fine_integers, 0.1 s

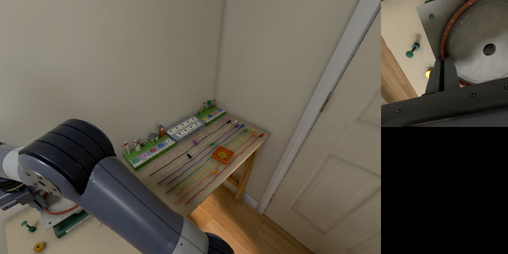R 533 277 887, 0 1 -100, 5 -100 -1, 4. Base. Camera 6 97 1428, 59 -52 -62, -66 -75 0
53315,27718,88679,-31354,-782,76,392,0,0,0

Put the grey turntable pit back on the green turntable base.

54187,27913,88339,-31387,-789,-17,0,-4,16,0
